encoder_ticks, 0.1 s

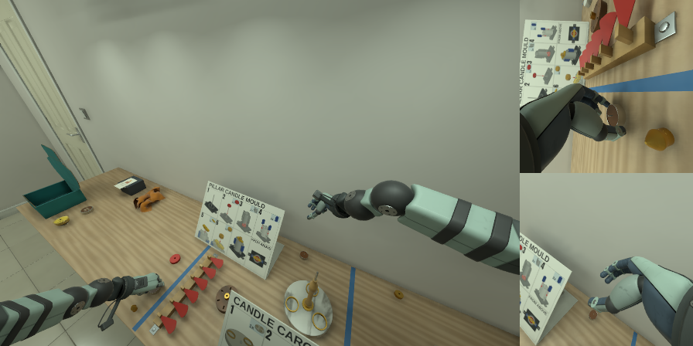R joints 118 43 74 103 53 12 -2, 592 -129 337, 16 51 -85, 96 -29 0, 39, tips 12 13 105, 20 65 105, 5 64 106, -8 34 56. L joints 100 73 26 86 -6 -18 -134, 457 445 19, 33 18 -93, -50 87 -1, 28, tips 13 -10 105, 13 -65 106, 5 -36 62, -8 -34 55. Torso joints 791. Base. Camera 144 9 748, 86 7 -51, 8 -100 0
3391,2543,2893,3219,2656,2179,2022,39,12,13,105,20,65,105,5,64,106,-8,34,56,3191,2880,2342,3023,1977,1844,523,28,13,-10,105,13,-65,106,5,-36,62,-8,-34,55,791,0,0,2048

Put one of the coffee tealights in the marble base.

3391,2543,2893,3219,2656,2179,2022,39,12,13,105,20,65,105,4,65,106,-8,34,56,3192,2880,2342,3023,1977,1844,523,21,13,-14,105,13,-59,106,5,-36,62,-8,-34,55,791,0,0,2048
